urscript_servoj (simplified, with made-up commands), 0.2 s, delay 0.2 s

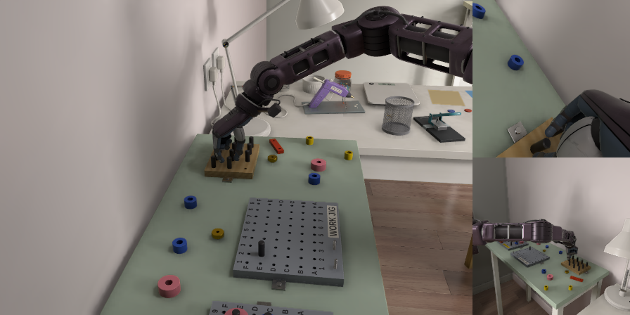R joints 98 47 -119 76 101 -32 1, 614 -242 45, -1 0 -100, 91 42 -1, 11, tips 13 22 105, 13 56 105, 6 36 62, -8 34 55, -18 33 50. Torso joints 582. Base. Camera 403 672 538, 18 -87 -47, -98 -19 -3
servoj([1.7169, 0.8273, -2.0835, 1.3332, 1.7665, -0.5652, 0.0135])
rq_move(219)
set_thumb([0.013, 0.022, 0.105])
set_index([0.013, 0.056, 0.105])
set_middle([0.006, 0.036, 0.062])
set_ring([-0.008, 0.034, 0.055])
set_little([-0.018, 0.033, 0.050])
set_torso([0.582])
set_base([0.000, 0.000, 0.0000])

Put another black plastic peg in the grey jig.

servoj([1.7040, 0.8231, -2.0867, 1.3307, 1.7550, -0.5501, 0.0214])
rq_move(236)
set_thumb([0.012, 0.029, 0.105])
set_index([0.013, 0.051, 0.105])
set_middle([0.005, 0.036, 0.061])
set_little([-0.018, 0.033, 0.049])
set_base([0.000, 0.000, -0.0001])
